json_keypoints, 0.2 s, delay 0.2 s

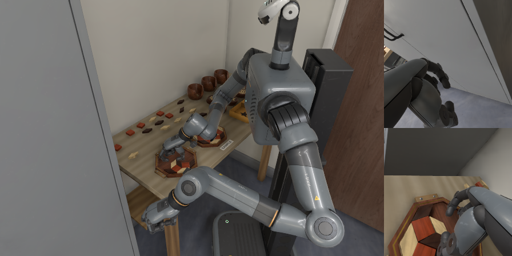R 439 -18 33, 0 2 -100, 100 -6 0, 18, tips 17 22 108, 26 68 110, 6 45 64, -13 42 58. L 446 364 106, 0 1 -100, -98 -18 -1, 13, tips 17 -26 108, 26 -67 109, 6 -44 74, -13 -40 67. Base. Camera 331 872 868, 2 -80 -59, -100 -1 -1
{"right": {"points": [438.7, -19.8, 152.8, 419.6, -16.4, 32.8, 457.8, -18.7, 32.8], "thumb": [16.9, 21.6, 107.8], "index": [25.8, 67.8, 109.6], "middle": [5.6, 44.9, 64.5], "ring": [-13.5, 42.0, 57.8]}, "left": {"points": [445.3, 362.8, 225.6, 429.6, 361.1, 105.5, 462.0, 367.0, 105.7], "thumb": [17.3, -26.0, 107.7], "index": [25.8, -67.0, 109.2], "middle": [5.6, -43.8, 74.5], "ring": [-13.1, -40.0, 66.6]}, "base": [0.0, 0.0, 0.000]}

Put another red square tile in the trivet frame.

{"right": {"points": [496.3, -73.3, 174.7, 475.0, -74.8, 54.7, 516.9, -68.9, 54.7], "thumb": [16.9, 19.2, 107.9], "index": [26.6, 73.2, 109.6], "middle": [5.6, 43.7, 73.3], "ring": [-13.4, 40.6, 65.3]}, "left": {"points": [445.4, 362.5, 225.6, 429.7, 360.8, 105.6, 462.1, 366.7, 105.7], "thumb": [17.2, -26.1, 107.7], "index": [25.3, -67.1, 109.2], "middle": [5.6, -43.8, 74.6], "ring": [-13.1, -40.0, 66.7]}}
